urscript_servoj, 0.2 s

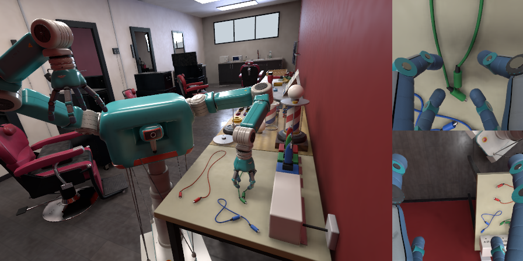R joints 125 63 -70 91 129 -115 -24, 365 -205 439, 0 0 -100, 0 100 0, 126, tips 0 -73 123, 72 0 123, 0 72 123, -72 0 123. L joints 83 78 -90 116 91 -69 -25, 414 324 48, 2 -2 -100, -18 98 -2, 54, tips 0 37 123, 30 0 123, 0 -30 123, -30 0 123. Torso joints 399. Base. Camera 1017 -28 574, -90 25 -37, 30 95 -9
servoj([2.1733, 1.1049, -1.2140, 1.5944, 2.2590, -2.0070, -0.4114]) # right
rq_move(0) # right
set_thumb([0.000, -0.073, 0.123]) # right
set_index([0.072, 0.000, 0.123]) # right
set_middle([0.000, 0.072, 0.123]) # right
set_ring([-0.072, 0.000, 0.123]) # right
servoj([1.4414, 1.3608, -1.5768, 2.0308, 1.5961, -1.1973, -0.4335]) # left
rq_move(146) # left
set_thumb([0.000, 0.037, 0.123]) # left
set_index([0.030, 0.000, 0.123]) # left
set_middle([0.000, -0.030, 0.123]) # left
set_ring([-0.030, 0.000, 0.123]) # left
set_torso([0.399])
set_base([0.000, 0.000, 0.0000])

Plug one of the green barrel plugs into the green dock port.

servoj([1.4428, 1.3593, -1.5762, 2.0308, 1.5964, -1.1990, -0.4319]) # left
rq_move(173) # left
set_thumb([0.000, 0.029, 0.123]) # left
set_index([0.024, 0.000, 0.122]) # left
set_middle([0.000, -0.024, 0.122]) # left
set_ring([-0.024, 0.000, 0.122]) # left
set_base([0.000, 0.000, -0.0004])
